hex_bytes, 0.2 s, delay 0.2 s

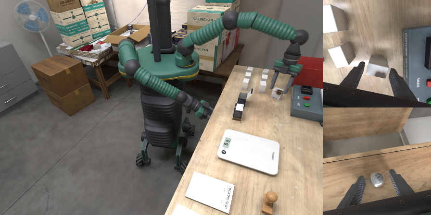R 265 792 838, 82 50 -26, 30 0 95, 58. L 560 622 862, -11 99 -9, 67 1 -74, 58. Base. Camera 852, -6 62 78, 100 9 0

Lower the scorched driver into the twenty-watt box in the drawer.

803802808800800800790800800800800800800780800800800
